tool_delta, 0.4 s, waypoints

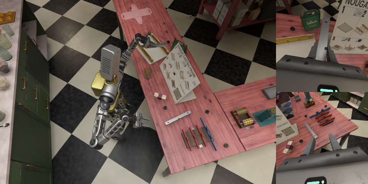R 33 1332 470, 85 53 -4, -4 0 -100, 46. L 124 1355 1316, 79 61 8, 10 0 -100, 28. Base. Camera 2547, -3 87 49, 100 3 0

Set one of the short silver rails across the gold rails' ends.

R500500500 L444361506516500487490 B500500500
